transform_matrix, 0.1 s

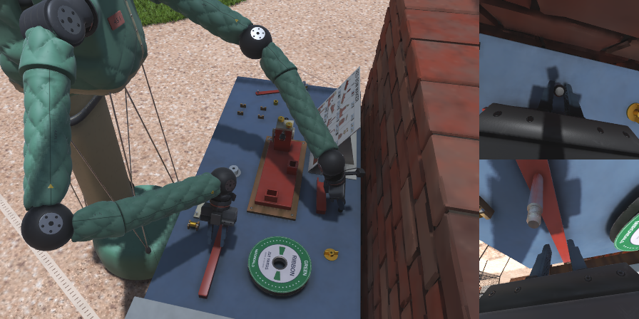R 573 -444 59, 0 -50 -87, 100 -1 0, 31. L 973 -178 39, 34 0 -94, -1 -100 0, 19. Base. Camera 800 -1126 1131, -15 70 -70, 98 22 0
right matrix: 0.005 1.000 -0.001 0.573 0.867 -0.005 -0.498 -0.444 -0.498 0.002 -0.867 0.059; gripper: 0.031
left matrix: 0.940 -0.010 0.341 0.973 -0.011 -1.000 0.001 -0.178 0.341 -0.005 -0.940 0.039; gripper: 0.019
base: 0.000 0.000 0.000

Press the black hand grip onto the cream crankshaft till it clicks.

right matrix: 0.005 1.000 -0.001 0.573 0.867 -0.005 -0.499 -0.444 -0.499 0.002 -0.867 0.059
left matrix: 0.939 -0.010 0.343 0.973 -0.010 -1.000 0.000 -0.179 0.343 -0.003 -0.939 0.041; gripper: 0.000
